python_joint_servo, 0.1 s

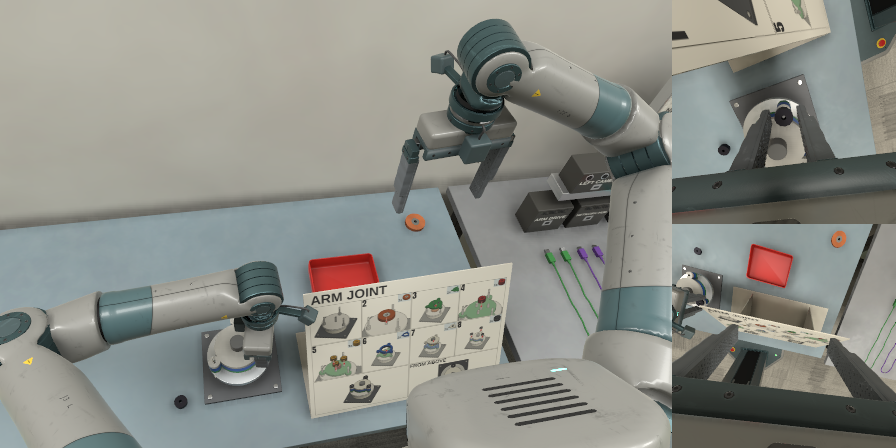R joints 101 39 -64 114 -67 115 -97, 487 -190 470, 0 0 -100, 0 -100 0, 128. L joints 71 34 -88 127 -109 92 -15, 445 114 113, 0 0 -100, -96 29 0, 37. Torso joints 800. Base. Camera 59 170 1079, 54 -24 -80, -29 -95 9
right.servo_j([1.762, 0.673, -1.122, 1.995, -1.171, 2.009, -1.695])
right.gripper.move(0.128)
left.servo_j([1.230, 0.594, -1.543, 2.212, -1.899, 1.606, -0.262])
left.gripper.move(0.037)
torso.move(0.800)
base.move(0.000, 0.000, 0.000)

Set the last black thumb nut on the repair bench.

right.servo_j([1.762, 0.673, -1.123, 1.995, -1.171, 2.009, -1.695])
left.servo_j([1.294, 0.594, -1.621, 2.210, -1.879, 1.544, -0.872])
